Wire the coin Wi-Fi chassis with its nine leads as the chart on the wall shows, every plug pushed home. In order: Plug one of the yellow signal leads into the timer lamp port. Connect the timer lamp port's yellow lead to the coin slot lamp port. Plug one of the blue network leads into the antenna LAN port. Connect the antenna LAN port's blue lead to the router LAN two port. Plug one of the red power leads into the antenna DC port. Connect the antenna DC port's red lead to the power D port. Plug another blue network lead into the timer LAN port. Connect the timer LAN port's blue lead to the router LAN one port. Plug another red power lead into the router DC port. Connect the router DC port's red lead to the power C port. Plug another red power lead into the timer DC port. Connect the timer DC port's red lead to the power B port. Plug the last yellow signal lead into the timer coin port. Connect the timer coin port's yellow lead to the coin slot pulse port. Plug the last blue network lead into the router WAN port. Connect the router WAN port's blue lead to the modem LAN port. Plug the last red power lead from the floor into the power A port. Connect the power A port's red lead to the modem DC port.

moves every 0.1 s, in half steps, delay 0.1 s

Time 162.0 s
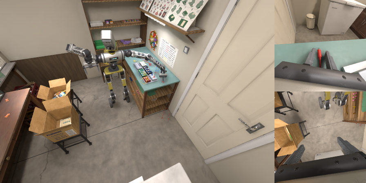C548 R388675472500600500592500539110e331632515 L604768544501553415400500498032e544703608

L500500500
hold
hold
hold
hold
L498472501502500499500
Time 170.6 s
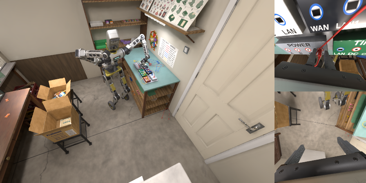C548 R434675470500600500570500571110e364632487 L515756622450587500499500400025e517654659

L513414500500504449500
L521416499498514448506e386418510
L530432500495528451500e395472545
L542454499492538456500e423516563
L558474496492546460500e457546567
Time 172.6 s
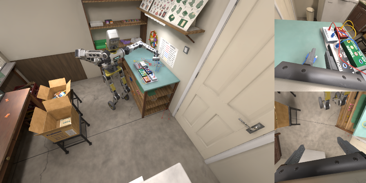C548 R433675470500600500570500571110e364632487 L582743615498558419400499502031e514683672

L511578500490512497500
L504562500497504499500
L501536502
hold
hold
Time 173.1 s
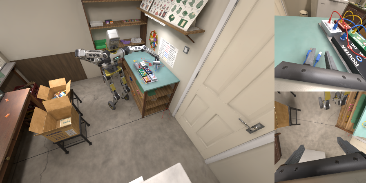C548 R433675470500600500570500571110e364632487 L583760615491553415401500511031e527693656

hold
hold
L502516499
L503530501
L502534499
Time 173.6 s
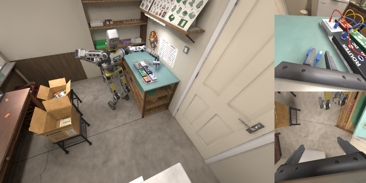C548 R433675470500600500570500571110e364632487 L583762615491553416401500511031e527694655

L500530500
L500522500
L500514500
L500508500
L500504500502500499500
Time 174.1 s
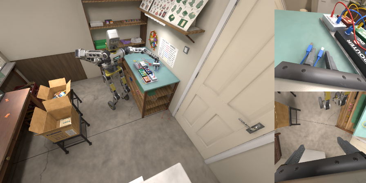C548 R433675470500600500570500571110e364632487 L584768615491553416401500511031e529700650

L500502500
hold
L500500500500500500468
hold
hold
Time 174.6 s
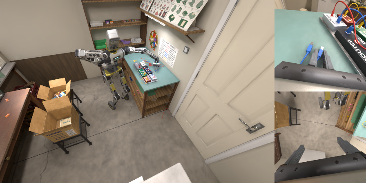C548 R433675470500600500570500571110e364632487 L584768615491553416401500511011e529700650

hold
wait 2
L500468500498500501500
L503434501496498501500
L507408502492490501500
L512392498485482499500
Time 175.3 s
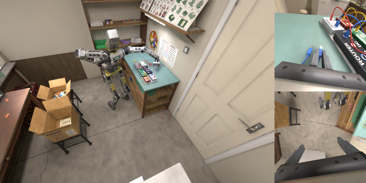C548 R433675470500600500570500571110e364632487 L584761615492552415400500510011e527695655

L518384497480478499500
L525380497477476500500
L531378497477474500500
L533378496478474498500e465486537
L535380496477476496500e469492531
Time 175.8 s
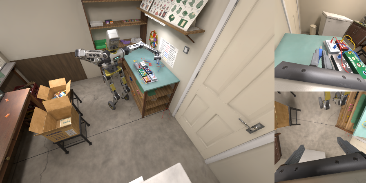C548 R433675470500600500570500571110e364632487 L590729615511536408401500488011e516684669

L535380498476474494500e473496525
L538380499478474493500
L535380498478474493500
L533380498478474491500
L530378500478474491500
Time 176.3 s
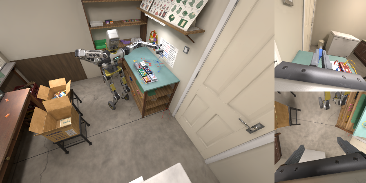C548 R433675470500600500570500571110e364632487 L600696614535516408406500465011e509682676

L525378499479474491500
L521378499481474488500
L515378501480472486500
L511376502480472486500
L508376504482474485500
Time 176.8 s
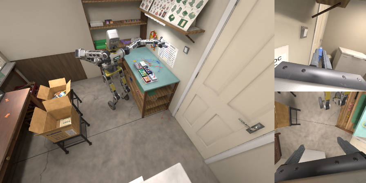C548 R433675470500600500570500571110e364632487 L606662614558494419418500442011e506680677

L505378502484474485500
L503384501484474485500
L501396502486478486500
L501414502489482487500
L501434502492486490500
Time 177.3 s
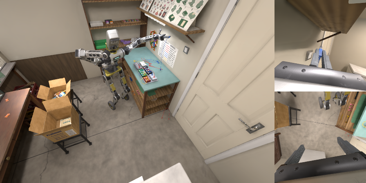C548 R433675470500600500570500571110e364632487 L607630614573474437435500424011e507674676

L498460501495492493500
L498484501
hold
hold
hold
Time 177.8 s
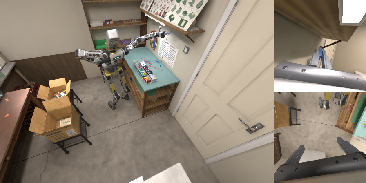C548 R433675470500600500570500571110e364632487 L607620614576467443440500420011e507669675

hold
hold
hold
hold
hold
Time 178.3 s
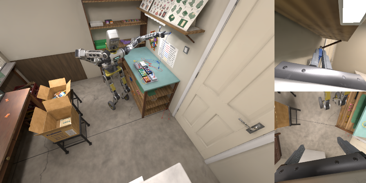C548 R433675470500600500570500571110e364632487 L607620614576467443440500420011e507669675

hold
hold
hold
hold
hold
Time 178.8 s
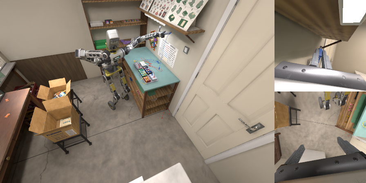C548 R433675470500600500570500571110e364632487 L607620614576467443440500420011e507669675

hold
hold
hold
hold
hold
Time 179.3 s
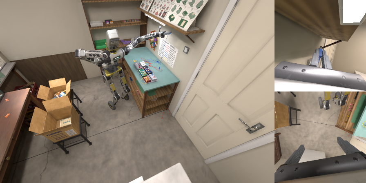C548 R433675470500600500570500571110e364632487 L607620614576467443440500420011e507669675

hold
hold
hold
hold
hold
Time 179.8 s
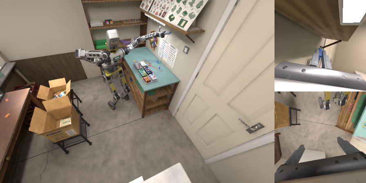C548 R433675470500600500570500571110e364632487 L607620614576468443440500420011e507669675

hold
hold
hold
hold
hold
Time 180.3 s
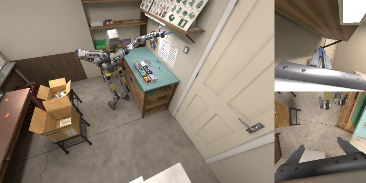C548 R433675470500600500570500571110e364632487 L607620614576468443440500420011e507669675

hold
hold
hold
hold
hold
